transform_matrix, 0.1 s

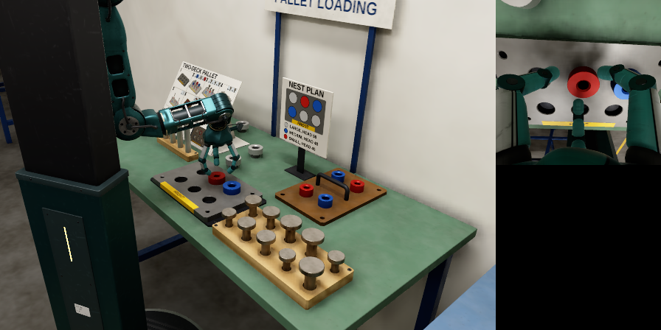R 329 -169 884, 0 0 -100, -85 -53 0, 62, tips 0 -39 152, 34 20 152, -34 20 152. Base. Camera -803 -679 1511, 84 30 -45, 35 -94 1
matrix: 0.530 -0.848 0.003 0.329 -0.848 -0.530 -0.002 -0.169 0.004 -0.002 -1.000 0.884; gripper: 0.062; thumb: 0.000 -0.039 0.152; index: 0.034 0.020 0.152; middle: -0.034 0.020 0.152
base: 0.000 0.000 0.000

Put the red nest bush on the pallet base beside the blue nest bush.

matrix: 0.529 -0.848 0.002 0.376 -0.848 -0.529 0.000 -0.168 0.001 -0.002 -1.000 0.889; gripper: 0.066; thumb: 0.000 -0.041 0.152; index: 0.035 0.021 0.152; middle: -0.036 0.022 0.152
